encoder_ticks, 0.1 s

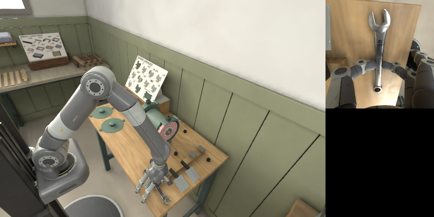R joints 20 33 -16 117 -1 41 127, 427 -267 10, -9 0 -100, -100 1 9, 12, tips 0 -21 158, 30 94 176, 0 14 161, -30 94 176. Torso joints 759. Base. Camera 125 -645 882, 52 62 -58, 79 -61 5
2278,2422,1863,3384,2042,2512,3494,12,0,-21,158,30,94,176,0,14,161,-30,94,176,759,0,0,2048

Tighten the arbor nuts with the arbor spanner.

2277,2421,1863,3386,2042,2511,3496,0,0,-16,155,30,95,176,0,7,157,-30,95,176,759,0,0,2048
